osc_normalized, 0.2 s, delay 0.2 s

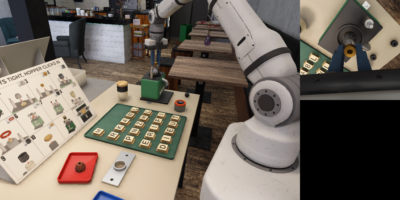R 622 -347 201, 1 0 -100, -52 -85 0, 21. Base. Camera 107 525 500, 47 -75 -46, -84 -54 2

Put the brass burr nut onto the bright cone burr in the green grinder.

[0.001, 0.000, -0.021, 0.000, 0.000, 0.000, 0.81, 0.000, 0.000, 0.000]
